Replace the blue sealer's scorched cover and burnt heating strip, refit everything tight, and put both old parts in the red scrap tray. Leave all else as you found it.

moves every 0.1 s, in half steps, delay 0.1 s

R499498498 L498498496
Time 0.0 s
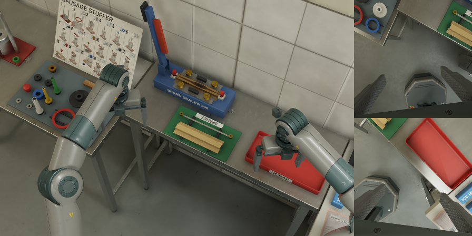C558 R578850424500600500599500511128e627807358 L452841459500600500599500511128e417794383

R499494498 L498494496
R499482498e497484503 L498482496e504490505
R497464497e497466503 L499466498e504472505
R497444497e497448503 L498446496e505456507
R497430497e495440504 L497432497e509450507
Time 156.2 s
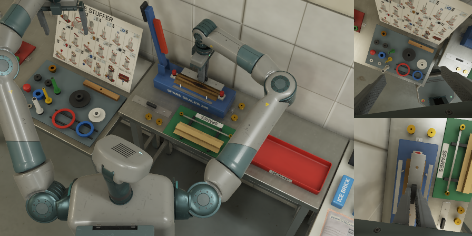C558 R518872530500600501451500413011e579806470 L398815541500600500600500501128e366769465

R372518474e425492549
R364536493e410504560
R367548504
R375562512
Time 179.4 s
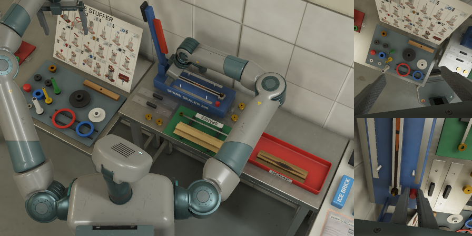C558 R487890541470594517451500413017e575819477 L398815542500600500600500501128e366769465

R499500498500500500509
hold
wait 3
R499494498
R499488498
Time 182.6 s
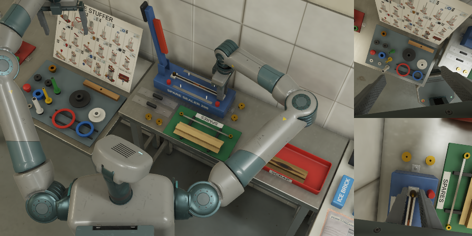C558 R541888522500600500451500413026e596816457 L398815541500600500600500501128e367769465

hold
R498498496
hold
hold
hold
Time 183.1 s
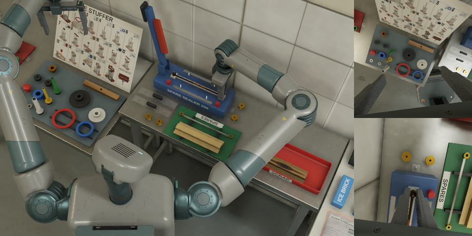C558 R541888522500600500451500413015e596816457 L398815541500600500600500501128e367769465

R499490498
R499482498
R497468499
R500458496
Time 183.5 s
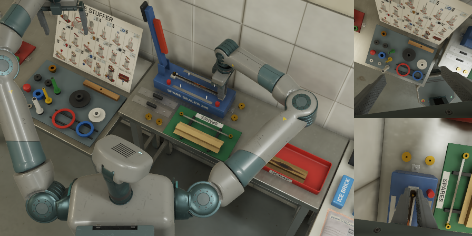C558 R541886522500600500451500413015e596815457 L398815542500600500600500501128e367769465

R513450484
R532448469
R559458444e542492441
R583470425
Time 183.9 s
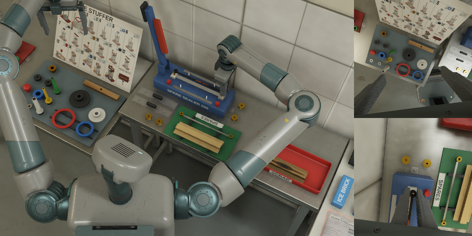C558 R545879519500600501451500413015e600813452 L398815542500600500600500501128e366769465

R601486409
R607498404
R609506404
R607510404
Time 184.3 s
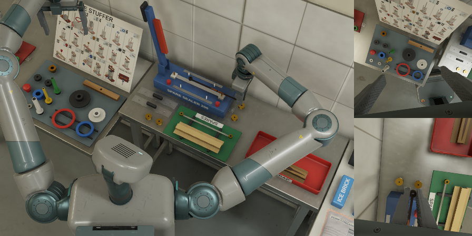C558 R562878504499600501451500413015e611818434 L398815541500600500600500501128e367769465

R606512403
R604514403
R606516403
R606518403
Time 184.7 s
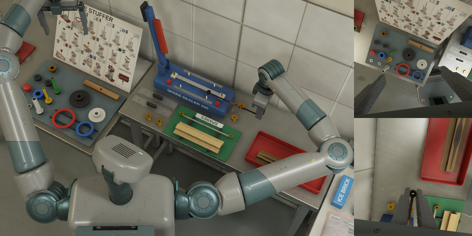C558 R579880489499600501451500413015e620827415 L398815541500600500600500501128e367769465

R606518403
R605518405
R605518405
R605520405
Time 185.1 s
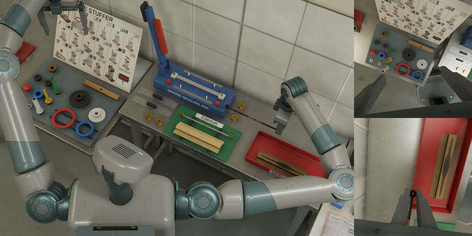C558 R597883474499600501451500413015e623838395 L398815541500600500600500501128e367769465

R606520403e496564404
R604520403e492558405
R603518406e489540409
R601516409e488516410
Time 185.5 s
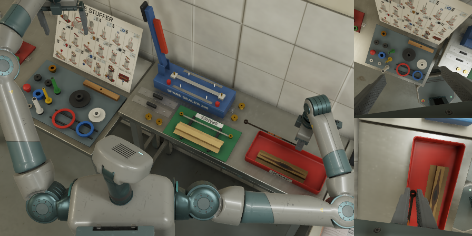C558 R614887459499600501451500413015e623848378 L398815541500600500600500501128e367769465

R587512419e488496420
R571506433e490480435
R545502457
hold
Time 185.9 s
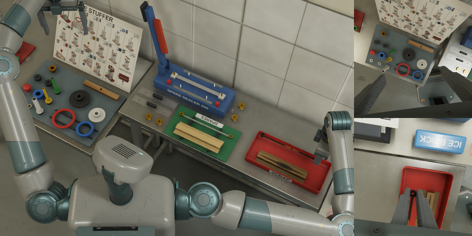C558 R627889447499600500451500413015e621846366 L398815541500600500600500501128e367769465

hold
hold
hold
hold
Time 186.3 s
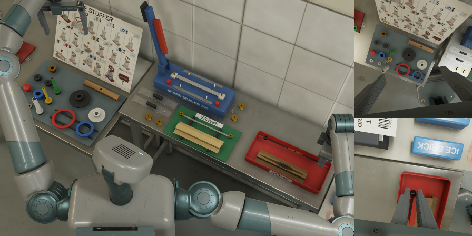C558 R628889447500600500451500413015e621846365 L398815541500600500600500501128e367769465

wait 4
R497528499e499488492
R498558501e498486490
R497572499e497488488
R499564498e498494490
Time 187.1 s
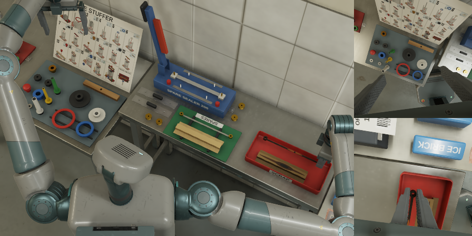C558 R628894447500600500451500413015e620844364 L398815541500600500600500501128e366769465

R499546498
R499532498
R499518498
R499510498499500498510
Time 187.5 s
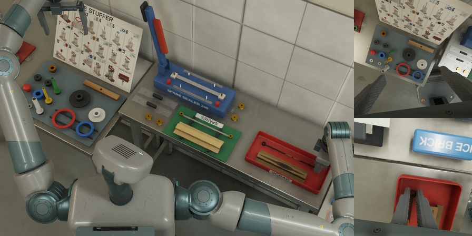C558 R628903447500600500451500413015e620844362 L398815541500600500600500501128e367769465

R497504499500500500508
R497500499
R497498499500500500500
hold
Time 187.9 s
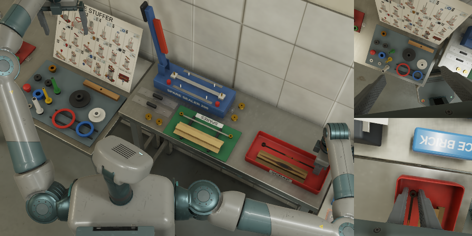C558 R628904447500600500451500413023e620844362 L398815541500600500600500501128e367769465

hold
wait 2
R499492498
R499486498
R499478498
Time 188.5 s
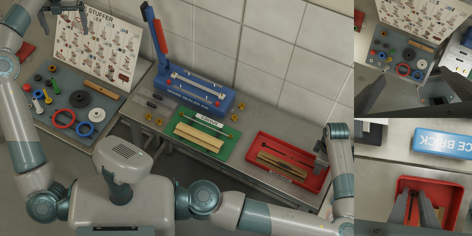C558 R628903447500600500451500413023e620844363 L398815541500600500600500501128e367769465

R497470497
R497460497
R494452501
R477450508
